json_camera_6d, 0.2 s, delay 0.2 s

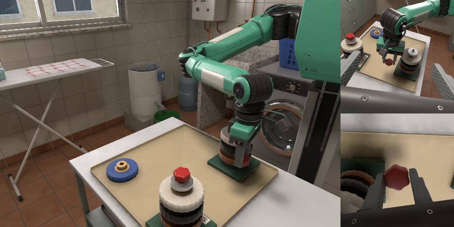R 201 126 675, 1 90 44, -58 36 -73, 37. L 410 -69 453, -79 11 60, 54 -34 77, 110. Base. Camera 533, -1 -90 -44
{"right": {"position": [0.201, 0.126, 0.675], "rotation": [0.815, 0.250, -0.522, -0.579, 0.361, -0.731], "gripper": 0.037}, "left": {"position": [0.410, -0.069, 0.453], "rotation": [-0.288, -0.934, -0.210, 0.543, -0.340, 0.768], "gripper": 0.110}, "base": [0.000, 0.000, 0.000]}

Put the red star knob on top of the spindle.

{"right": {"position": [0.202, 0.098, 0.674], "rotation": [0.954, 0.126, -0.271, -0.299, 0.419, -0.857], "gripper": 0.000}, "left": {"position": [0.410, -0.069, 0.453], "rotation": [-0.288, -0.935, -0.209, 0.543, -0.339, 0.768], "gripper": 0.110}, "base": [0.000, 0.000, 0.000]}
